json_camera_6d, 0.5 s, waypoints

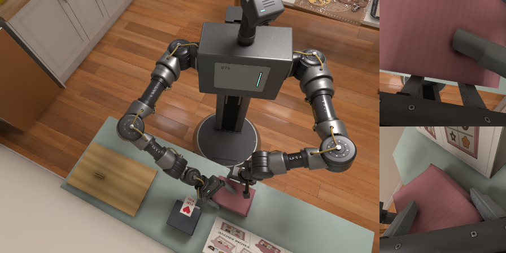R 156 320 1071, 75 56 35, -65 70 28, 95. L 211 244 1116, -16 36 92, -94 -33 -4, 56. Base. Camera 1181, -7 -43 -90
{"right": {"position": [0.156, 0.320, 1.071], "rotation": [0.088, 0.443, -0.892, -0.654, 0.702, 0.284], "gripper": 0.095}, "left": {"position": [0.211, 0.244, 1.116], "rotation": [-0.292, 0.871, -0.394, -0.943, -0.332, -0.035], "gripper": 0.056}, "base": [0.000, 0.000, 0.000]}

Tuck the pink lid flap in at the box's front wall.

{"right": {"position": [0.160, 0.320, 1.079], "rotation": [0.276, 0.436, -0.857, -0.706, 0.697, 0.127], "gripper": 0.095}, "left": {"position": [0.214, 0.242, 1.116], "rotation": [-0.424, 0.825, -0.375, -0.892, -0.452, 0.014], "gripper": 0.056}, "base": [0.000, 0.000, 0.000]}
